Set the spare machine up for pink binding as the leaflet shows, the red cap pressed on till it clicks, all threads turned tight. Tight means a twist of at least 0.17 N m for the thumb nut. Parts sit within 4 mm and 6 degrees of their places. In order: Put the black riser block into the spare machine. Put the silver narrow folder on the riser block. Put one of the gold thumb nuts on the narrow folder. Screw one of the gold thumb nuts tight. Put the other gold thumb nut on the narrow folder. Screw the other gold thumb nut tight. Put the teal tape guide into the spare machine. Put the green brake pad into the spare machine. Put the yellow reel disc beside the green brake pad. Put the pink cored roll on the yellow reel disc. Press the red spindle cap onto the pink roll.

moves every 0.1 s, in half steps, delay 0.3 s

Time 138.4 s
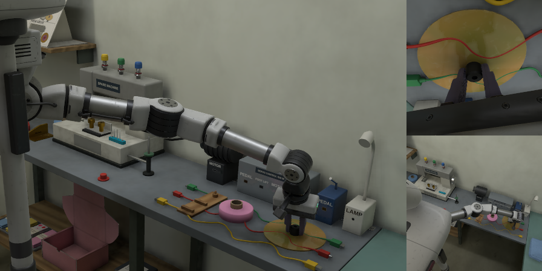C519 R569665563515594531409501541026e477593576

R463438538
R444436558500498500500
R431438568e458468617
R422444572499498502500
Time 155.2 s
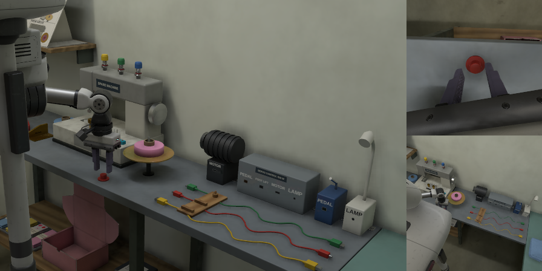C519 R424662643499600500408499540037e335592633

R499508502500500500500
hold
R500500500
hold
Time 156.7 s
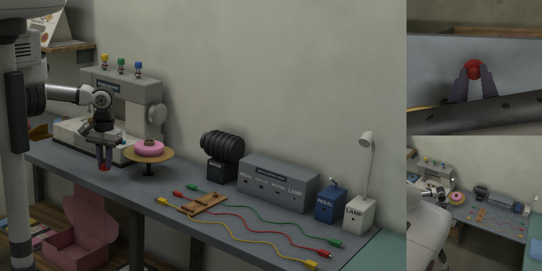C519 R426656644499600501409499541020e336589635

R582424538498506499500
R586432540500506500500
R582442542
R576454541501504498500
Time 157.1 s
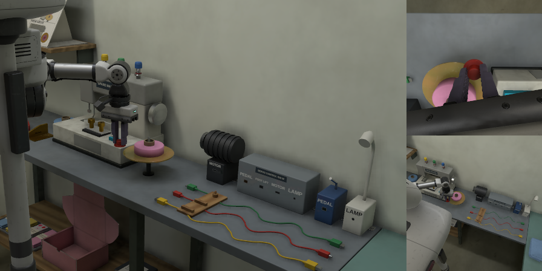C519 R440636649500600500410500544020e349580643

R558474532
R538490523501504498500
R518500513
hold
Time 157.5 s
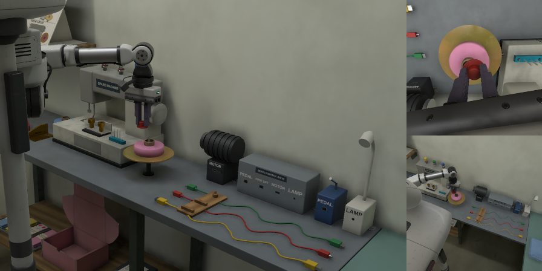C519 R458623657500600500412500547020e367573649

hold
hold
hold
R497518493
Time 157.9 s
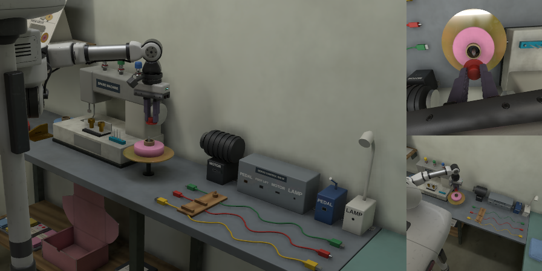C519 R463622660500600500412500548020e372573651

R494534487
R492542486501500503500
R493540489
R495534492
R497528498
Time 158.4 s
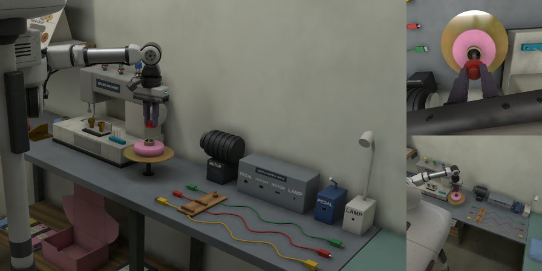C519 R462626659501600500412501548020e371574650

R500524500
R500524500
R501524498
R501524498
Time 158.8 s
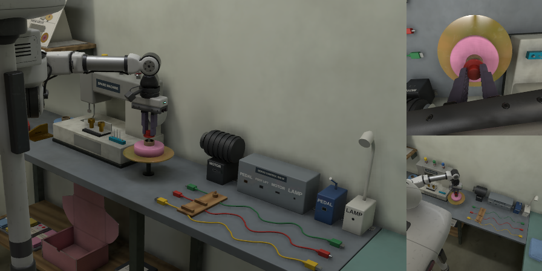C519 R461633658499600500412499548020e370578650

R501528498
R501536498e498528499
R502538497e498528499
Re500516500
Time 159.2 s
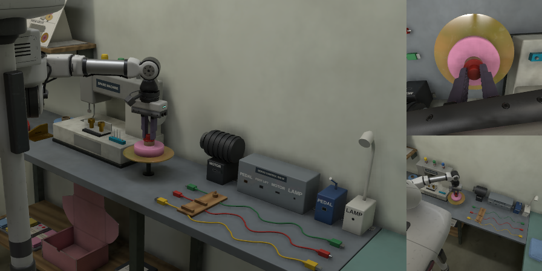C519 R461636658500600501412499548020e370579650

hold
hold
R501522498497500501509
R501510498
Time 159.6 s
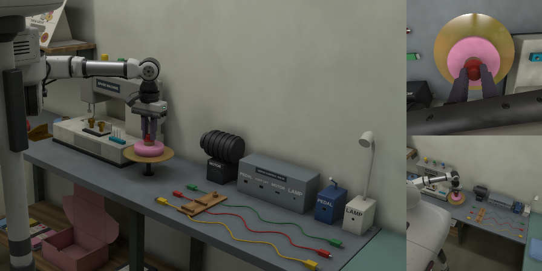C519 R461637658500600501412499548020e370580650

R501502498
R501496498
R501494498
hold
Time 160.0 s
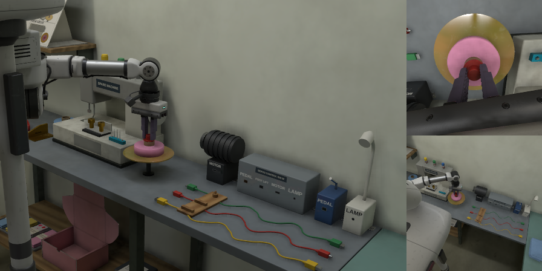C519 R461637658499600501412499548020e370580650

R501494498501500498509
hold
hold
hold
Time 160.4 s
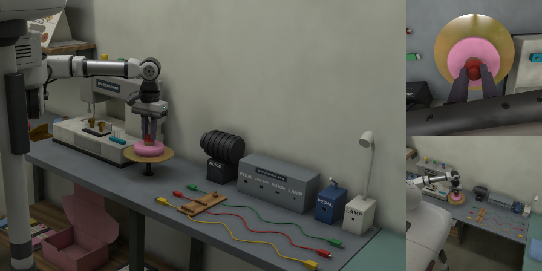C519 R461637658499600500412499548021e370580650

R501494498500502500516
hold
hold
R500500500500498500500
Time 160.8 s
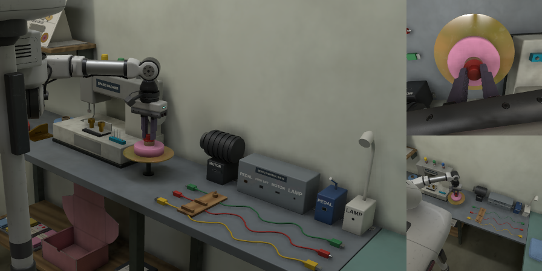C519 R461636658500600501412499548021e370580650

R500488500
R498472496500500500514
R492456481
R488448462500500500525
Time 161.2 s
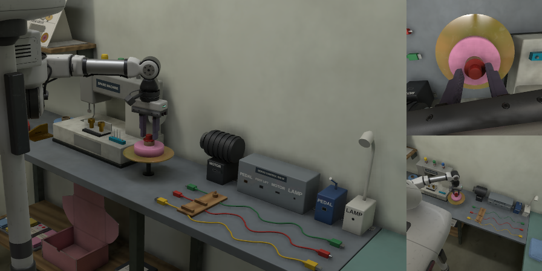C519 R461635658500600501413499549037e370579650

R482448438
R477454418499500502515
R477456421
R482460433
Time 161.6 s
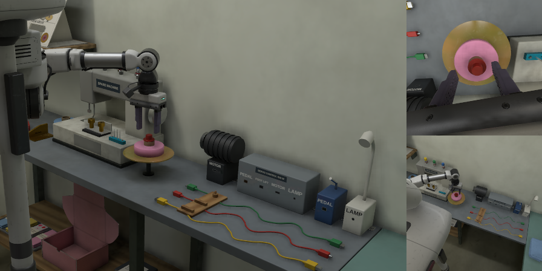C519 R460627654500600501413499549065e369575650

R488468453
R494476471e497496501
R497488486
hold
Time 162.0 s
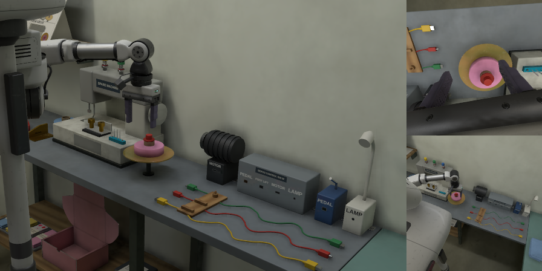C519 R456618638499600501413499549080e366569649

hold
hold
hold
hold
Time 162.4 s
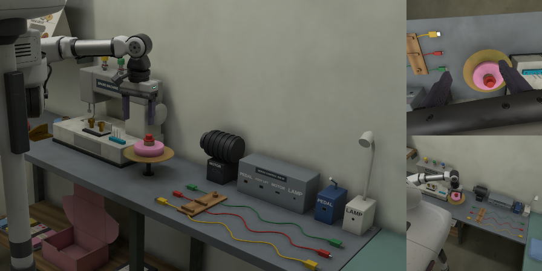C519 R455614634499600501413499549080e366569649

hold
hold
hold
hold
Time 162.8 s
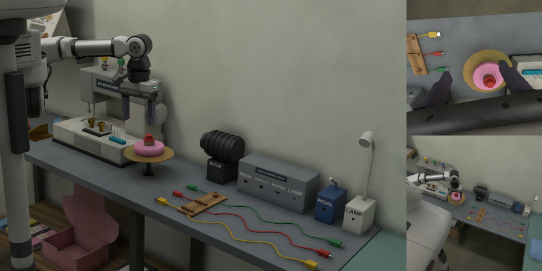C519 R455615634499600500413499549080e366569649

hold
hold
hold
hold
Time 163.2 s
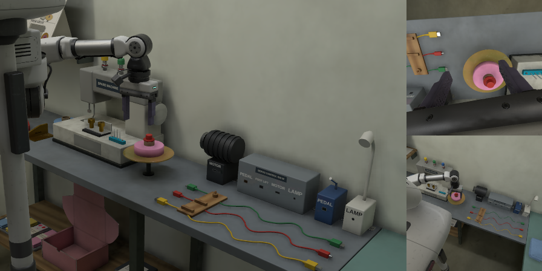C519 R455615634499600500413499549080e366569649

done
